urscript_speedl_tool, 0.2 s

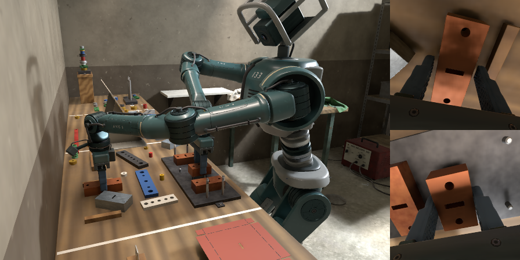R 22 439 957, 0 100 -1, -36 0 93, 44. L -302 464 886, 0 100 1, -36 -1 93, 54. Base. Camera 1344, 0 30 95, 100 -1 0

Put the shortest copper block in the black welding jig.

speedl(in_tool([-0.003, 0.001, 0.038, 0.00, 0.00, 0.00]), a=5) # right
rq_move(176) # right
speedl(in_tool([0.001, 0.001, 0.027, 0.00, 0.00, 0.00]), a=5) # left
rq_move(130) # left
set_base([0.000, 0.000, 0.00])
